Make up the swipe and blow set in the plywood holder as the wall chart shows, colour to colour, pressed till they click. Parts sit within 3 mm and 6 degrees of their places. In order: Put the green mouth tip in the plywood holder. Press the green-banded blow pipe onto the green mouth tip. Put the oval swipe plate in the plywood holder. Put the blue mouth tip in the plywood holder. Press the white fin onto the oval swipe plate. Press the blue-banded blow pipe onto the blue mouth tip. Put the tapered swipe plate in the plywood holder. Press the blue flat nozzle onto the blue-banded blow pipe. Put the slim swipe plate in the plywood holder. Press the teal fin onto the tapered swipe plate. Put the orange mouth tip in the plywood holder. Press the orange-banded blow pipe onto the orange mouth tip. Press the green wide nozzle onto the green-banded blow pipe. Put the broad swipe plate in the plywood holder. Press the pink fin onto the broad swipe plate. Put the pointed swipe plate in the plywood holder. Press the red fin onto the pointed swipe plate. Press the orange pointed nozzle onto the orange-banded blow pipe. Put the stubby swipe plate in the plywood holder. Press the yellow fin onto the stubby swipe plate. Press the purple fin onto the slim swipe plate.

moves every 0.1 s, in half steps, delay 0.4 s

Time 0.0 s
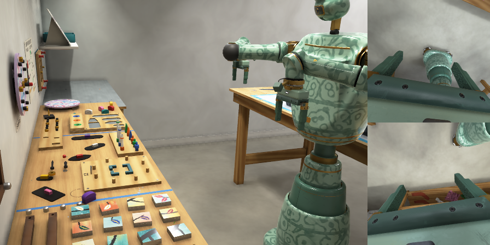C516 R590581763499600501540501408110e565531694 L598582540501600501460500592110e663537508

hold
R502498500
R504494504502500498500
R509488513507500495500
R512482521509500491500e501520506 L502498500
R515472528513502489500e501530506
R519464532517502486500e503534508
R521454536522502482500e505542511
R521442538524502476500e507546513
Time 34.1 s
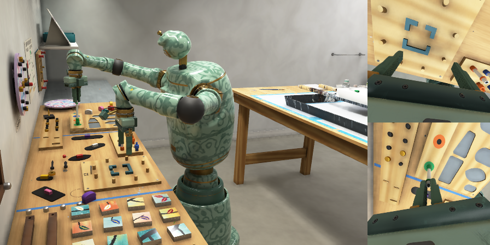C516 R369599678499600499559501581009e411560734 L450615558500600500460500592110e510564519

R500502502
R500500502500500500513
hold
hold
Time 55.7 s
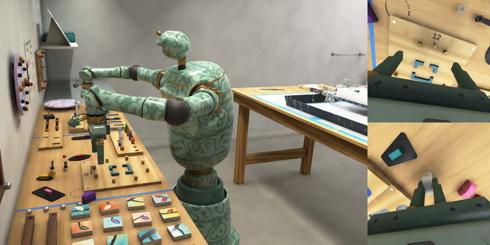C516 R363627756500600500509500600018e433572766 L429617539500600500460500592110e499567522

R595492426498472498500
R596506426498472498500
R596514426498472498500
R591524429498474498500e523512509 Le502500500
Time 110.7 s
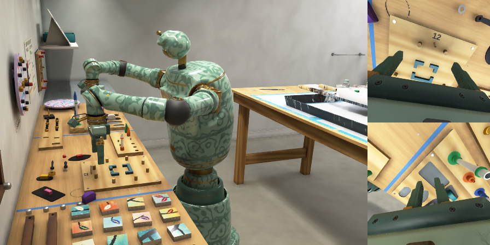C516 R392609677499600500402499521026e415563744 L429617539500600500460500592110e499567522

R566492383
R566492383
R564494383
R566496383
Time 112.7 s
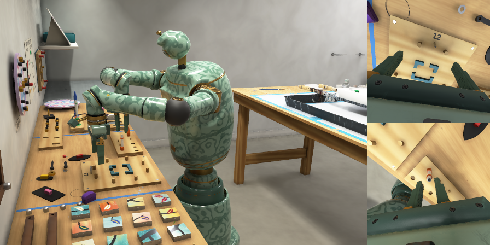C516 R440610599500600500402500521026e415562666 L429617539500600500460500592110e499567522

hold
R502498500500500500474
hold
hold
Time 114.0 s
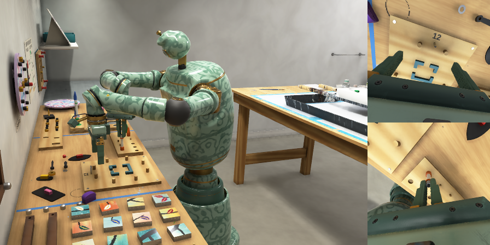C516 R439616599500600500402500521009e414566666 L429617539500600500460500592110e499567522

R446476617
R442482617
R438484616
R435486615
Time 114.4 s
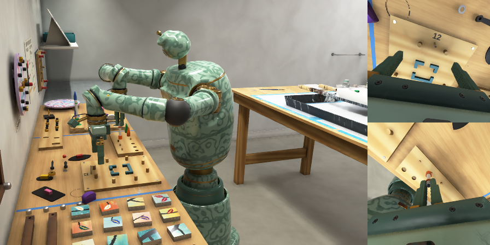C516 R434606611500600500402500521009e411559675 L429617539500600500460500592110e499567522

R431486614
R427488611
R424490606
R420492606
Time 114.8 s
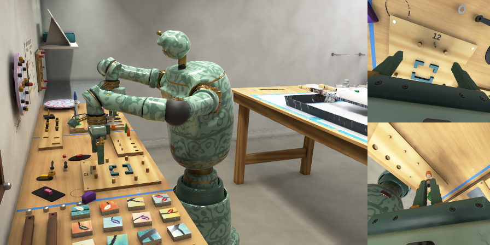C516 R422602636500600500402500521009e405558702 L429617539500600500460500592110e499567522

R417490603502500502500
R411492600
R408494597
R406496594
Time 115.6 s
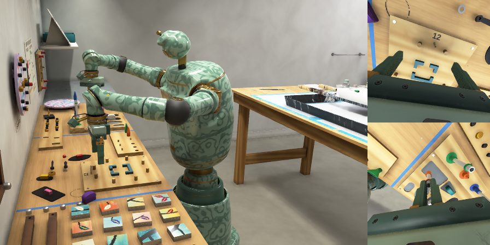C516 R387598680501600499402501521009e416557743 L429617539500600500460500592110e499567522

R446520544
R473516523
hold
R500500502500500500500
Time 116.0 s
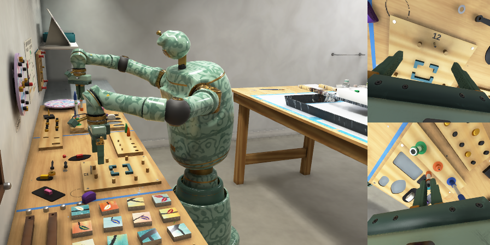C516 R367599697500600500402500521009e418557747 L429617539500600500460500592110e499567522

hold
hold
R500500498
R499506487
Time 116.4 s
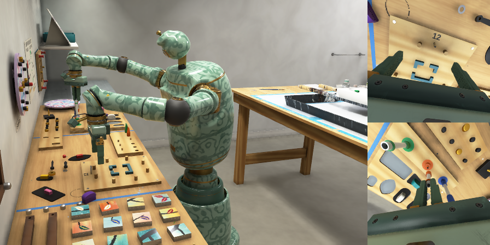C516 R362602701500600501402500521009e417558746 L429617539500600500460500592110e499567522

R497512477
R497514483
R499512494
R500512500
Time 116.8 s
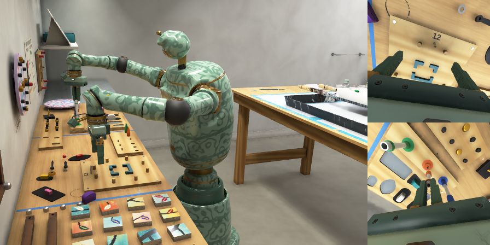C516 R362602701500600500402500521009e417558746 L429617539500600500460500592110e499567522

R502516502
R502518500
R500518500
R500518500
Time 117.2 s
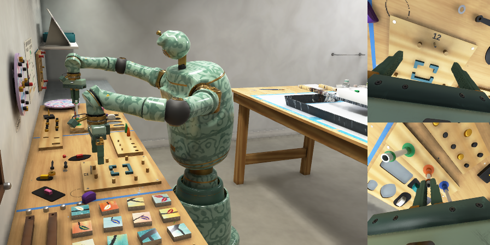C516 R361605698500600501402500521009e416559744 L429617539500600500460500592110e499567522

R502524502
R500528502
R500530502
R500532502
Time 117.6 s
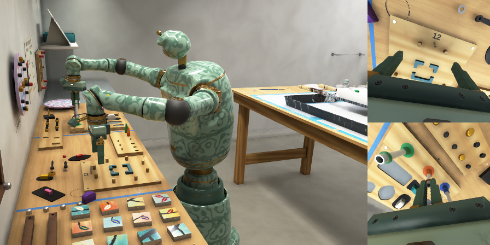C516 R361608698500600500402500521009e416560744 L429617539500600500460500592110e499567522

R499532504
hold
hold
hold
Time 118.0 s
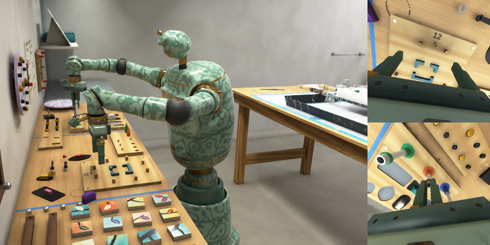C516 R361609697499600500402499521009e416561744 L429617539500600500460500592110e499567522

R499518504
R499504504
R499502504
R501502504502500500513
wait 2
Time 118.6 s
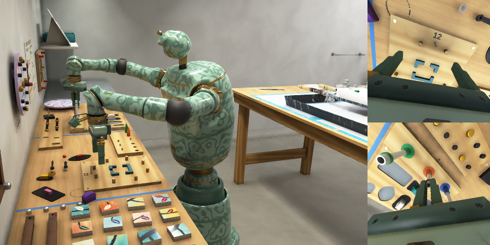C516 R361609697499600500402499521009e416561744 L429617539500600500460500592110e499567522

hold
R500500500
hold
R502492500500500500508 L503500497500500500460
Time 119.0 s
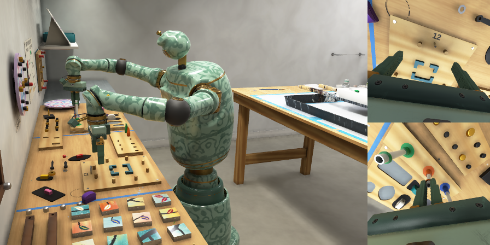C516 R361609698500600500402500521009e416561744 L429617539500600500460500592110e499567522

R502466500 L509500475500494502460
R507438497500498498500 L518500446500488502460
R532424476500494498500 L528502416497480503470
R559432451500492498500 L535504393495470505500
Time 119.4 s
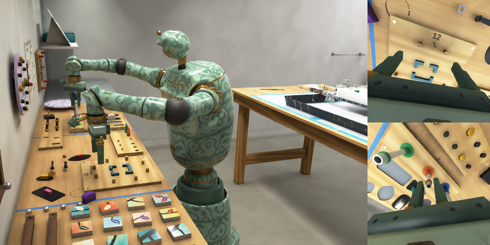C516 R361609698500600501402500521022e416560744 L429617539500600500460500592110e499567522

R580456433500486498500 L538502381494462509500
R592482425500482498500 L538502377494456509500
R594498422500478500500 L538504377492454509500
R596508422498474500500 L540504378490452508500
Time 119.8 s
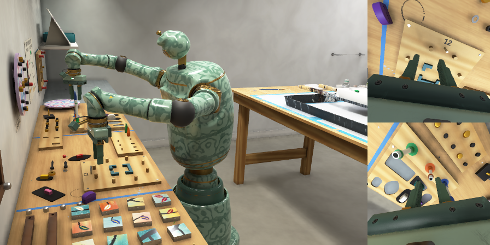C516 R362600697501600500402500520030e416555743 L431617531499600500454500589042e505568520

R597514420498472498500 L540502378491452506500
R597518420498472498500 L540502378489454506500
R597522420498472498500 L538504379489460506500
R596526422498472498500 L537506383491466504500
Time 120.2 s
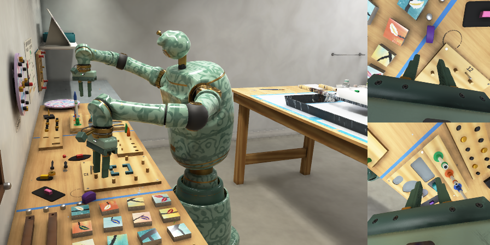C516 R379592683501600501400501509030e416552741 L439618505494600495430500572040e515569517

R596528422498470498500 L531506404493474503500
R594528422498470498500 L522506433494484501500
R594530422498472498500 L511504466
R596532422498474500500 L503500488
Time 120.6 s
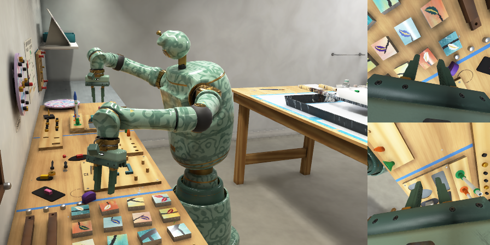C516 R400595666500600501401500488030e412553733 L448619479493599486410500544040e517570517

R596534422498476500500
R594536422498476498500
R592538424498478498500
R588538431498484498500
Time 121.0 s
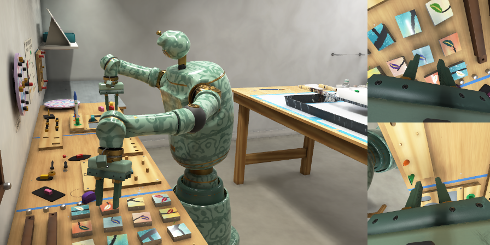C516 R419601649500600502406501467030e406555716 L454620460495598481404500528040e512571518

R571536444498488498500
R552530460498492498500
R527518479
R509506494
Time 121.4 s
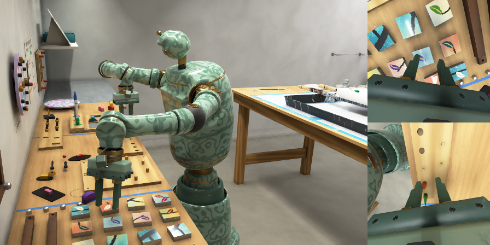C516 R441609630500600502414501449030e406558692 L454620460495598480404500529040e512571518

R502500500498500500500
R502500500
B500499499
B501495490
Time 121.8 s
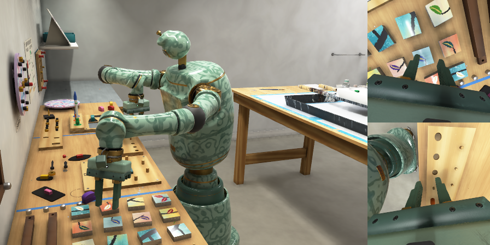C516 R452615621500600502417501444030e409562678 L454620460495598480404500529040e512571518

B503487473
B505478456
B506471444
B506468439
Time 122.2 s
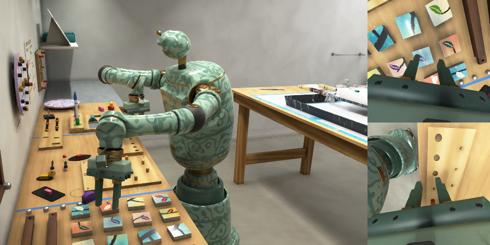C516 R452615621501600501417501444030e409562678 L453620460494598480404500529040e511571518

B506470441
L504498500 B505475451
B504483466
B502492484
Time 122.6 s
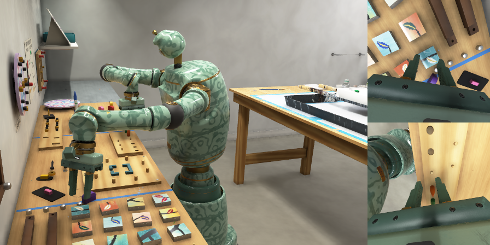C516 R443616638501600501411501454030e407562699 L425620477492598481408500540040e490571528

hold
hold
hold
hold
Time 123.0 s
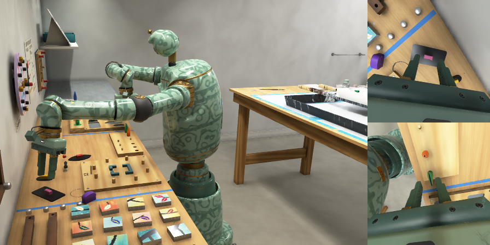C516 R435616659501600501406501467030e408562727 L395620503490598482415501552040e465571545

hold
hold
E502501
E515506
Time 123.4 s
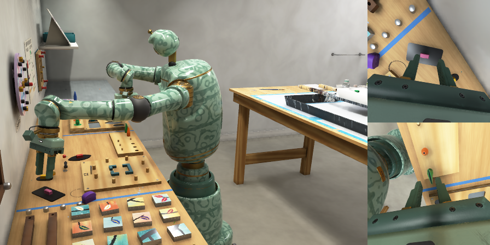C516 R435615661501600501405501468030e408562728 L393620505489598482415500553040e464571545

E537515
E555522
E556522
hold
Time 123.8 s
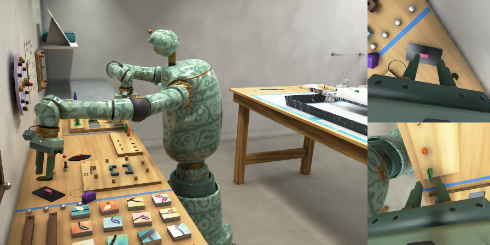C516 R435615661501600501405501468030e408562728 L392620505489598482415500553040e464571546

hold
hold
hold
hold
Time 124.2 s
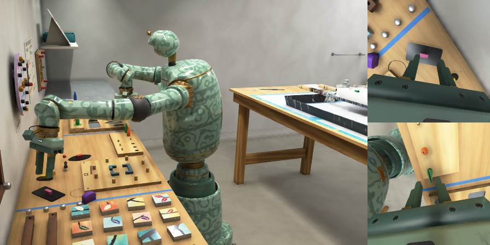C516 R435615661501600501405501468030e408562728 L392620505489598482415500553040e464571546

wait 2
R499524496
R498548491
R498560491
R499558496498500502500
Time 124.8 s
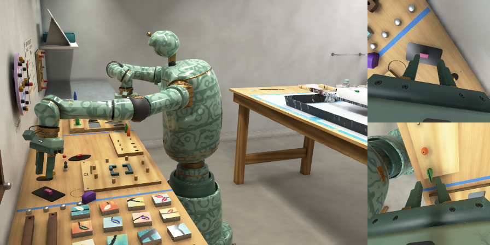C516 R435615661501600501405501468030e408562728 L392620505489598482415500553040e464571546

R502542500
R502520502
R500506500500500502500
R500502500
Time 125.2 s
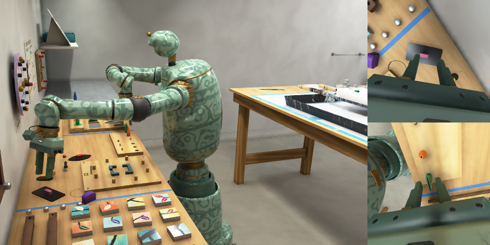C516 R434624660501600501405501468030e408567726 L392620505489598482415500553040e464571546

hold
R502498500500500500470
hold
hold
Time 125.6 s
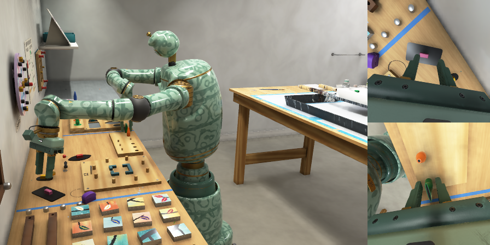C516 R434630660500600500405500468030e408571726 L392620506489598482415500553040e464571546

hold
hold
hold
R500478502
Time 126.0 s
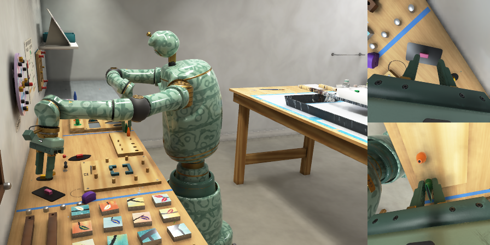C516 R434630660500600500405500468016e408571726 L392620505489598482415500553040e464571546

R495454503
R474434509
R450422517
R428422525
R413430530
R404438533e509462547
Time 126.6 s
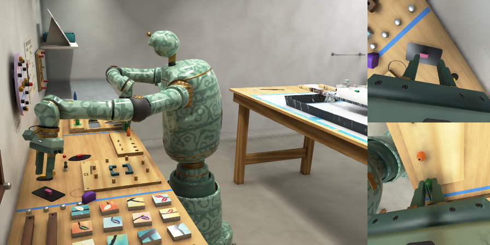C516 R434627660500600500405500468016e408568727 L392620505489598482415500553040e464571546

R400444532e510468534
R398448533
R396452533
R394454535
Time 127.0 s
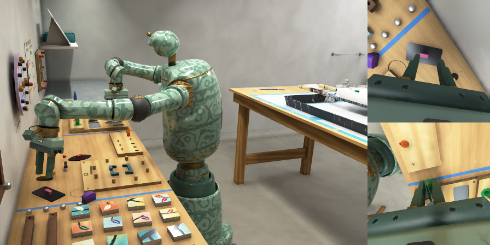C516 R419609665500600500405500468016e409556736 L392620505489598482415500553040e464571546

R394460535
R396466535
R398474533
R420492525
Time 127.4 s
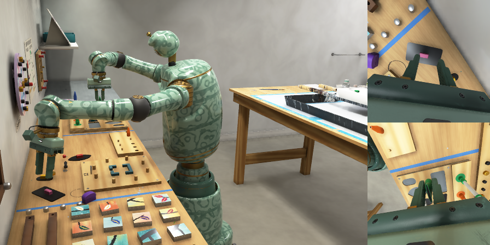C516 R397598672501600500405501468016e411549742 L392620505489598482415500553040e464571546

R448508517
R474512509
hold
hold
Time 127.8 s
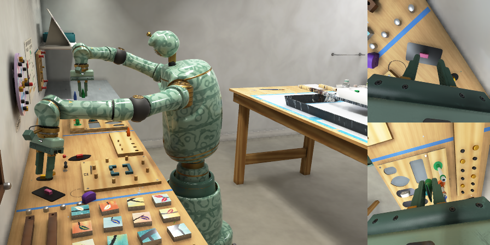C516 R374590679501600499405501468016e413545740 L392620505489598482415500553040e464571546

hold
hold
R502500498
R505502487
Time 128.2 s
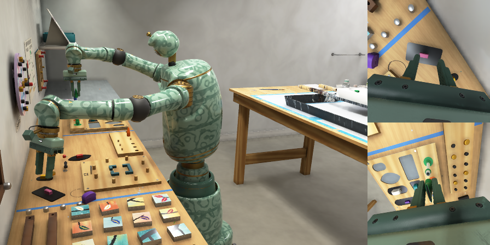C516 R367592682500600499405500468016e412546738 L392620506489598482415500553040e464571546

R507506475
R504510480
R501512492500498500500
R502514500
R502516502
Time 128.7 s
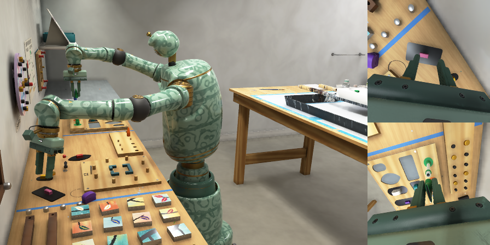C516 R367592681500600500405500468016e412546737 L392620506489598482415500553040e464571546

R502518500
R502520500
R500522502
R500522502
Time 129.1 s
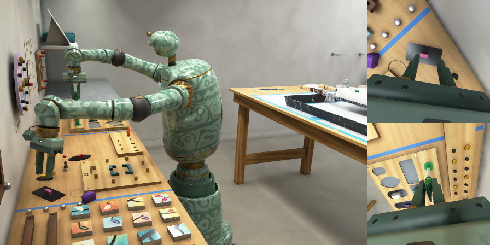C516 R368595678500600500405500468016e412547735 L392620506489598482415500553040e464571546

R500524500
R500524500
hold
hold
